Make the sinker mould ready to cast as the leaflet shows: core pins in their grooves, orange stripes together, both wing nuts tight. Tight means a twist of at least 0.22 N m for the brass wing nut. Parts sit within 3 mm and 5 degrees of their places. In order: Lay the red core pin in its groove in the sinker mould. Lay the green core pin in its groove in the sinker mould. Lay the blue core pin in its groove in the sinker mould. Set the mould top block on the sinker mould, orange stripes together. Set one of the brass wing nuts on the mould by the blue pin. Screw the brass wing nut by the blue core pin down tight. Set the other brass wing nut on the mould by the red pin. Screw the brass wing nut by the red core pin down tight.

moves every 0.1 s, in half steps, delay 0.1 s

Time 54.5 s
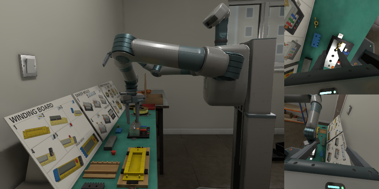C509 R451498555483557420402492515128e531507627 L481585517500600500588500548048e484482440

L467498550500482500500
L481498552500480502500
L500498546500480502500
L522498536502482502500
L538496526502482502500
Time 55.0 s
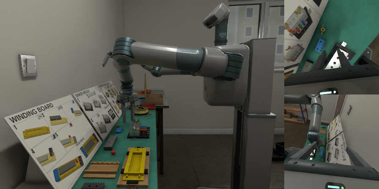C509 R451499555483557420402492515128e531507627 L476586525500600499580500560047e484483449

L546496510502482500500e504486516
L552496489500482500500e504482502
L558498465500482500500
L553498447500482500500
L537498440500482500500
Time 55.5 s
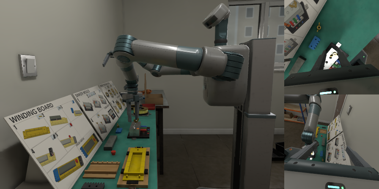C509 R451499555483557420402492515128e531507627 L485585525499600500572501569047e485479448

L522498458500484498500
L516502494
L508504526
L494506546
L486504542
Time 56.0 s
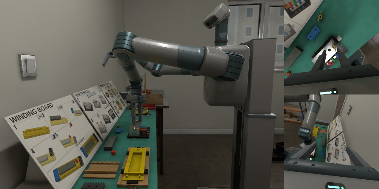C509 R451498555483557420402492515128e531507627 L490586522500600500566500575047e485479447

L488502526
hold
hold
hold
hold
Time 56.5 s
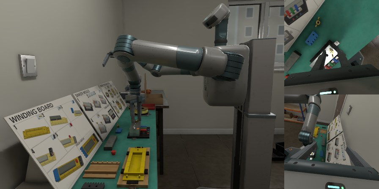C509 R451498555483557420402492515128e531507627 L488586526500600500566500575047e485481450

L502498498500500502462
hold
hold
hold
L502498498500508500500
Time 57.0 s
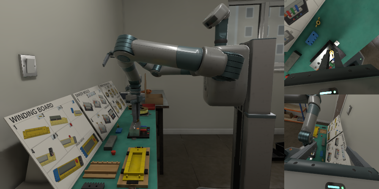C509 R451498555483557420402492515128e531507627 L488586526499600500566501575017e485480450

L502498498500542500500
L502498498502584500500
L502498498502612498500e496516492
L502498498502622498500
L502498498500618500500
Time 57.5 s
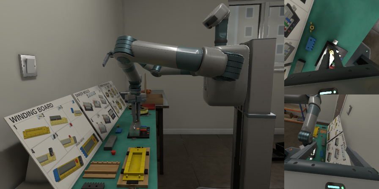C509 R451498555483557420402492515128e531507627 L488586526500600500592500540016e485482449

L502498498500612500500
L502498498500600500500
L502498498500590500500
L502498498500576500500
L502498498500562500500
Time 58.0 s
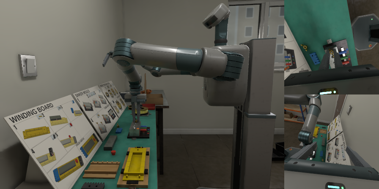C509 R451498555483557420402492515128e531507627 L488586526500600500595500469017e484485448

L502498498500540500500
hold
hold
hold
hold
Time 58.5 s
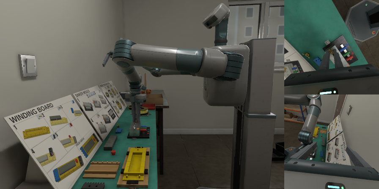C509 R451498555483557420402492515128e531507627 L488586526500600500586500449017e484486448

L502498498500504500515
hold
hold
hold
L502492498
